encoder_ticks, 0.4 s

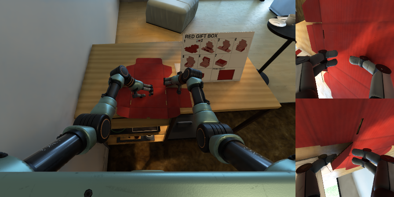R joints 30 -2 59 18 -60 -98, 683 -147 844, 48 31 -82, -14 95 27, 31, tips 0 -25 129, 12 24 131, -12 24 131. L joints 37 -10 46 29 -80 -90, 587 0 843, -1 -60 -80, 2 80 -60, 25, tips 0 19 126, 12 -23 131, -12 -24 131. Torso joints 785. Base. Head 0 57. Camera 118 1 1533, 54 0 -84, 0 -100 0
2392,2024,2714,2256,1368,929,31,0,-25,129,12,24,131,-12,24,131,2465,1935,2568,2383,1133,1026,25,0,19,126,12,-23,131,-12,-24,131,785,0,0,2048,2047,2699

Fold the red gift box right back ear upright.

2414,2023,2713,2385,1325,875,31,0,-25,129,12,23,131,-12,23,131,2478,1941,2521,2404,1155,1005,37,0,31,132,12,-23,131,-12,-24,131,784,0,0,2048,2047,2699
